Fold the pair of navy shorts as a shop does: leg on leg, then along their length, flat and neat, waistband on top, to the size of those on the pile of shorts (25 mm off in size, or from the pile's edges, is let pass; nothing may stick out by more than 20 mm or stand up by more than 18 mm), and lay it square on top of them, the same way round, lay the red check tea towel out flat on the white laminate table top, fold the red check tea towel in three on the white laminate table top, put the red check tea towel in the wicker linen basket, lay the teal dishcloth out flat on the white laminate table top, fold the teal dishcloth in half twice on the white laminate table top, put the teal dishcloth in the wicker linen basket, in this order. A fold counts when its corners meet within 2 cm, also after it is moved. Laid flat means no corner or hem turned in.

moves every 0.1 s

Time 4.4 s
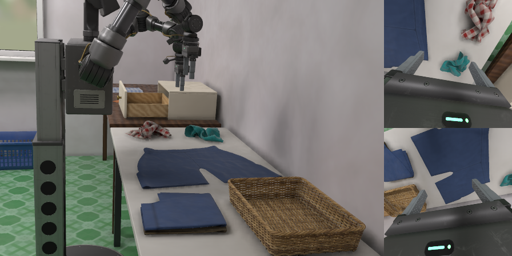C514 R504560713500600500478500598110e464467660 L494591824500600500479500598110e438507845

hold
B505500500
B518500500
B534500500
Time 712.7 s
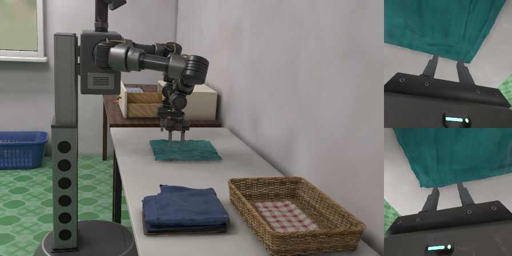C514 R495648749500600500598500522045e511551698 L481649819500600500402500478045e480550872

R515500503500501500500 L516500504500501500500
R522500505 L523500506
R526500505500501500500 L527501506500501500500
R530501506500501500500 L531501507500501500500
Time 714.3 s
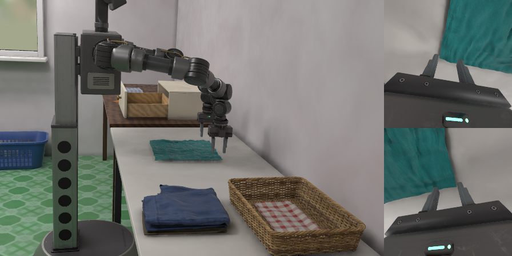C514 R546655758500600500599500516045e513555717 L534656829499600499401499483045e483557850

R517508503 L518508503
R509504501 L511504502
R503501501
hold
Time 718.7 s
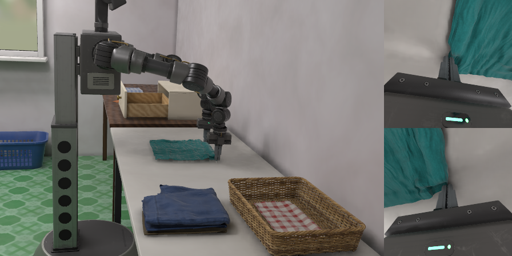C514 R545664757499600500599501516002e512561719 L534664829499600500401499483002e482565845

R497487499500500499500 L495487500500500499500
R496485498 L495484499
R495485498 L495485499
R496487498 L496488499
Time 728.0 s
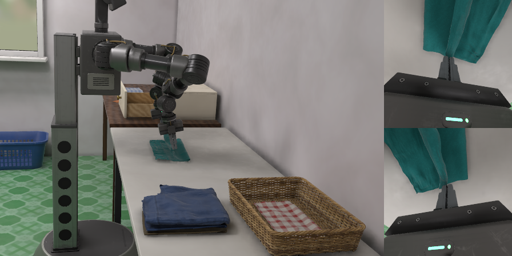C514 R492651747522597504596477516002e512552705 L477651822522597504404523484002e481552867

R483513496 L483513497e502514488
R484511497 L484513497
R485510497 L485511498500500499500
R486509497 L486509498
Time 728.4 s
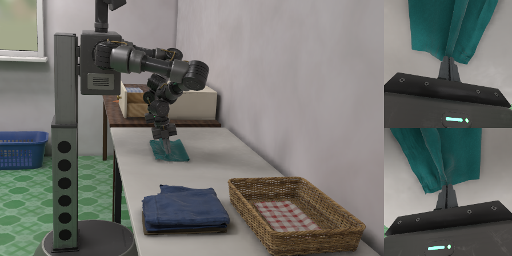C514 R486656746523597504596476516002e512559709 L470656820524597504404524484002e481558863

R487508498500500499500 L487508498
R488507498 L489507498
R491505498 L490506499
R495502499
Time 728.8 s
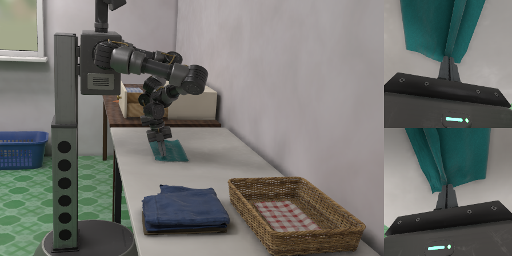C514 R481659746524597505596475516002e511563714 L465659820524597504404524484002e481562859

R498501499
hold
hold
R497501499e501499506 L497501500
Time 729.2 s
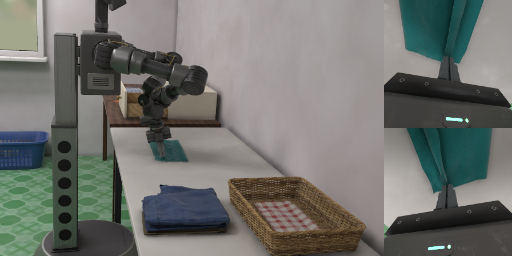C514 R480660745524597504596476516002e511564714 L465660820524597504404524484002e481563859

R494502498 L494502500
R492502497 L493503500
R491503497 L493503500
R491504496499500501500 L492504500
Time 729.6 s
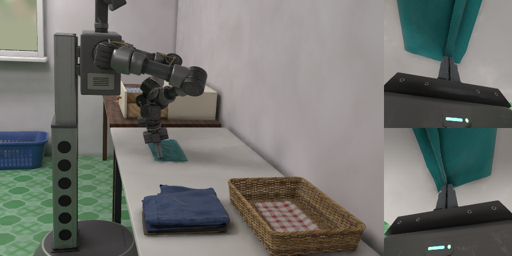C514 R477661744524597505596476516002e511565718 L462661819524597504404524484002e481564857

R492504497 L492504500500500501500
R492504497 L493504500
R493504498500500501500 L495503500500499502500
R496502498 L497502501
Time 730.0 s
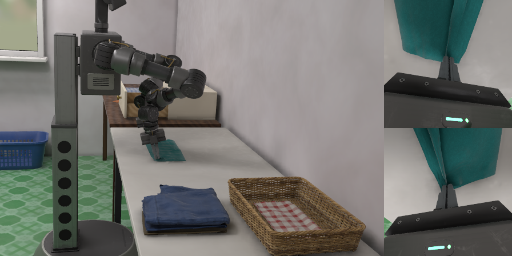C514 R473662744522597504596477516002e510568719 L459662819522597503404522483002e481567857

L499501501
L499501501501500500500
hold
hold
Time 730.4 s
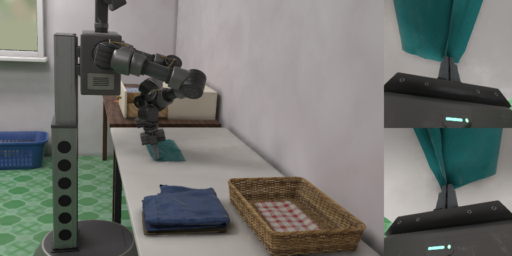C514 R473662743522597504596477516002e510568719 L459662819522597504404522483002e481567856

R499500499499500502510 L500500500500500502510
R499500499499500503500 L499500499500500504500
R498500500499500504500 L498500499499500504500
R498499500499500505507 L497500498499500504507
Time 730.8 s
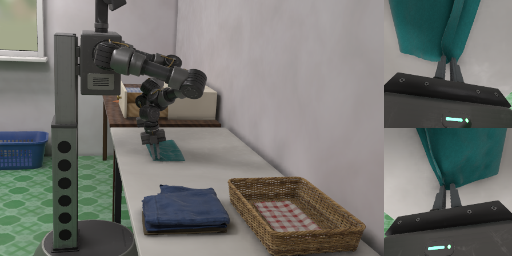C514 R473663743517598503597482516018e510568716 L458663819518598503403518484017e480566859

R497499500499500505500 L497500498499500505500
R496500500499500505505 L496500498499500506506
R494501500499500506500 L496500499499500506500
R494500500499500506506e498503486 L495501499499500505506
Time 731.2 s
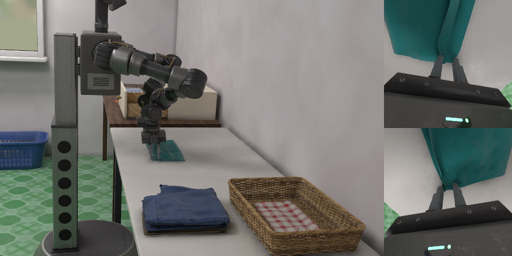C514 R471663743509600502598491516029e510567711 L457663818509600502402509483029e480566863

R494500499499500505500 L494501499499500505500
R493501498499500505500 L493500498499500505500
R493501499500500504500 L493500499499500504500
R493500499500500503500 L492501499499500503500
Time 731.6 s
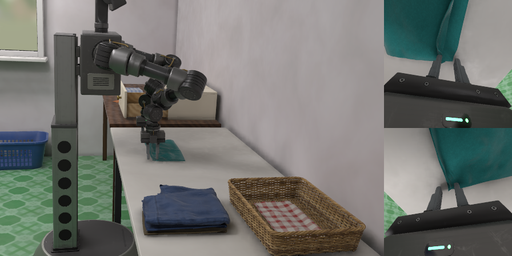C514 R468663743503600501599497517030e510568707 L454663818503600501401503483030e479567865

R493500499499500502500 L492500499500500502500
R493500498499500502500 L492499499500500502500
R493499498 L493499499
R495497499500500501500 L495497499500500501500
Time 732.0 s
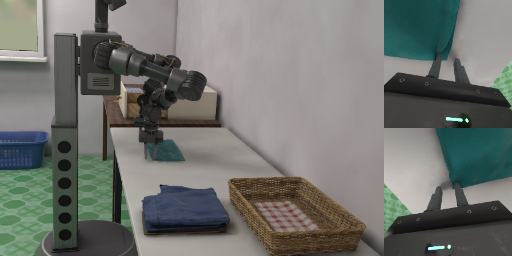C514 R465663742501600500599499517030e510569707 L451663817501600500401501483030e479568864

R496492500 L496492499500500501500
R498487500500500500503 L497487500500500501503
R500485500 L499485500500500500503
R502484500 L502484500
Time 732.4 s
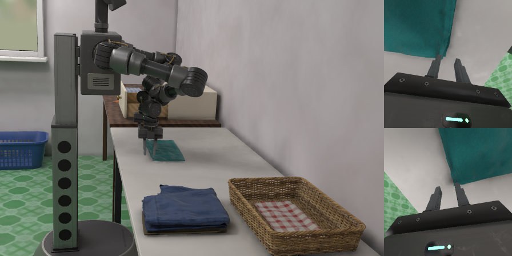C514 R465657742500600500599500517033e511565709 L450657817500600500401500483033e480564863

R504483501 L504483501e504481500
R507482501 L506482501e504479503
R508482502 L508482501e503479504
R508483502 L509484501e502481504
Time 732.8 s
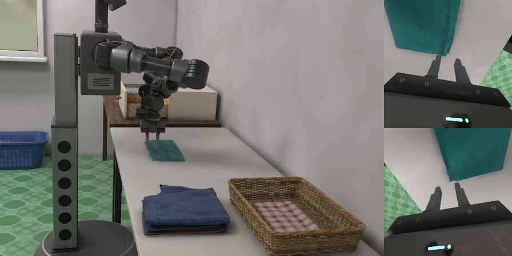C514 R467650743500600500599500517033e512557710 L453650818500600500401500483033e482556864

R505489501500500501503 L505490501500500500503
hold
L500499500
hold
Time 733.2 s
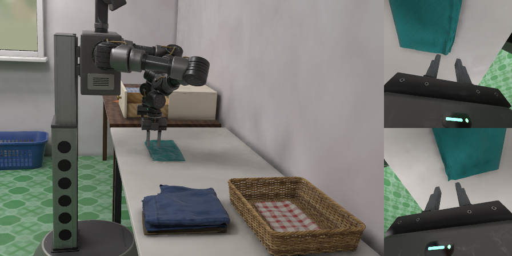C514 R468648743500600500599500517036e512553708 L454648818500600500401500483036e482552865

hold
hold
R502497507500504499500 L500496508500497500500
R504493514500508500500 L501492516500494500497
R505491520500510500500 L501490521500492500500
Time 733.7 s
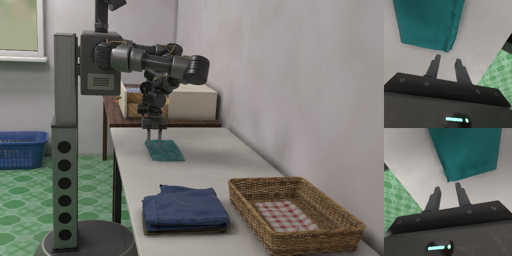C514 R469647744500600500599500513036e513552711 L454647820500600500402500480036e481551868

R505491522500511500500 L500489523500490500500
R506491524500512500500 L501488525500489500500
R506490525500513500503e501483524 L501487526500489500500
R505492527500514500500 L501487527500488500500
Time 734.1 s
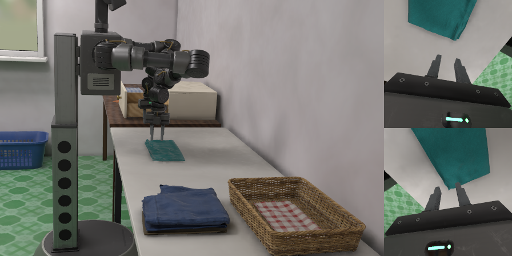C514 R471643754500600500600500496036e513546720 L455642830500600500406500466033e477545881

R505493529500515500504 L501486528500487500497
R504495530500516500500 L500487527500487500500
R503497531500517500500 L499488526500486500500
R502500532500517500500 L499489525500486501500
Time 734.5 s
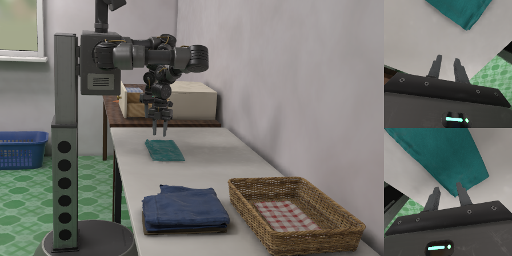C514 R474641768500600500595500470040e513542731 L455636843500600500415500447030e470539895

R501502533500518500503 L499489525500485500497e480484525
R499504533500518500500 L499490525501485500500e480486525
R499506534500518500500 L498490524501485500500e479487525
R499508534500518499500 L498490523500485500500
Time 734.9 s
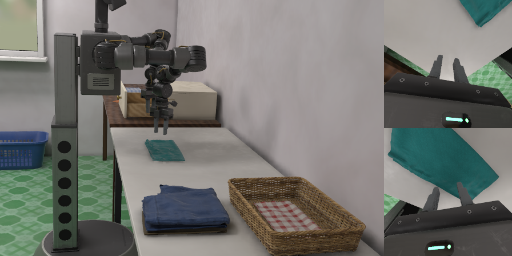C514 R474642782499600499584500446043e510544743 L455631853500600500429500429027e461534906

R499509534501518499503 L499490523500485500500
R497510534501518500500 L499491522500485500500
R498511533500518500500 L499491521500485500497
R498511532500517500500e488511526 L498492519500486500500
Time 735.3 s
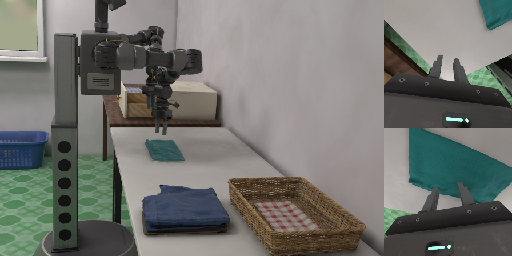C514 R474647797500600500567500426046e506549754 L454627863500600500447500415027e450530917

R498511531500516500500e488508525 L499493518501486500500
R497511529501516499500e488511522 L498494517501487501500
R497510527501516499503 L498495515500487500500
R498509525500515500500 L499495513500487500500
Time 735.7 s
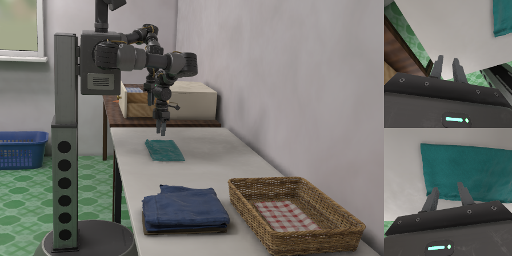C514 R473651808500600500550500413046e501554764 L454625869500600500462500407024e441528923

R497510524500514500500 L499497511500488500497
R498510522501512500500 L499497510500490500500
R498510520501511500500 L498498508500490500500
R498509517500510499500 L498498506500491500500
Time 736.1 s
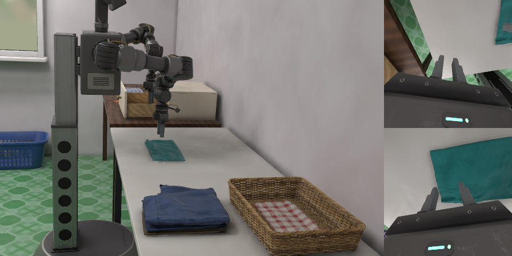C514 R472655819499600500530500405049e496559771 L453623875500600500480500402021e436527926

R498508514500509499500 L499499505500493500500
R499504508 L499499503500496500500
L500499501
hold
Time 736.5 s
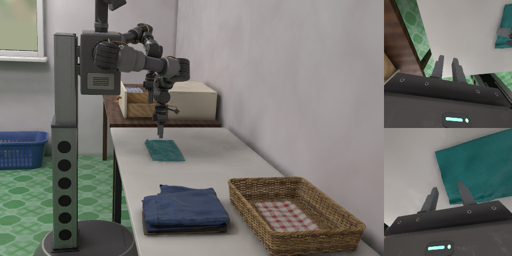C514 R471658823500600500522500402049e494561774 L453623876500600500487500401021e434527927

R500500499500501500500
L500500500
hold
R500501500
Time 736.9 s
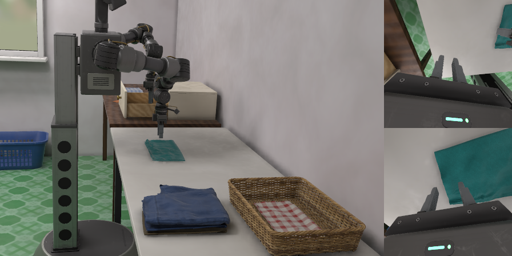C514 R471658823500600500521500402049e494561774 L453623876500600500487500401021e434527927

R500507501
R500514501
R500517501498500500500
R500517500497500499495
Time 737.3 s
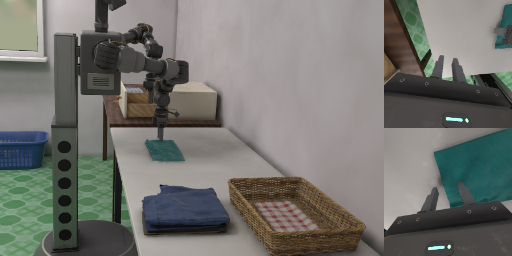C514 R471662823500600499521499402049e492564775 L453623876500600500487500401021e434527927

R500511499
R501504497499499500495
R501503496499499500495
R501502496
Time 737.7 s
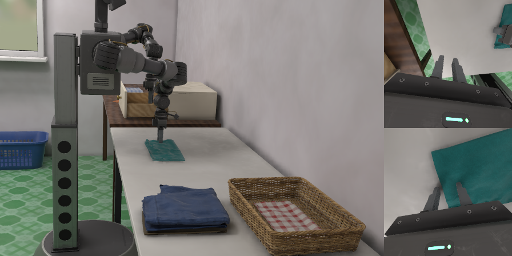C514 R471665823501600496522496402040e490566776 L453623876500600500487500401021e434527927

R501502496499500500495
R501502496
R501502496499500500495
R502502495
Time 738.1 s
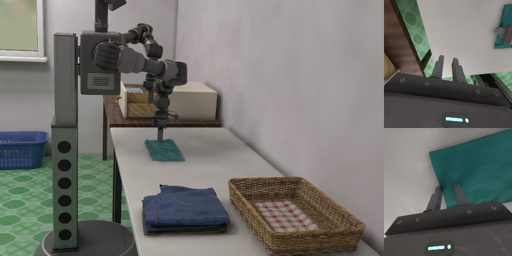C514 R471665822501600496522496403030e491566776 L453623876500600500487500401021e434527927

R501502495499501500495
R501502495
R501502497499500500495
R501502496
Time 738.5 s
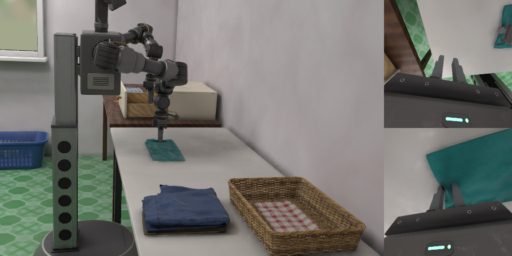C514 R472665821501600495521495402022e491566776 L453623876500600500487500401021e434527927

R501502497500500500495
R501502496
R501502497500500500495
R501502496
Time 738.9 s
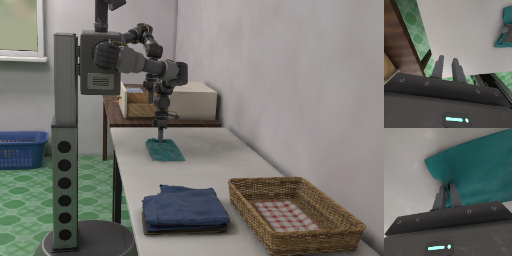C514 R472665820501600494521494402012e492566775 L453623876500600500487500401021e434527927

R501502497500500500497
R501502497
R501502498500500500497
hold
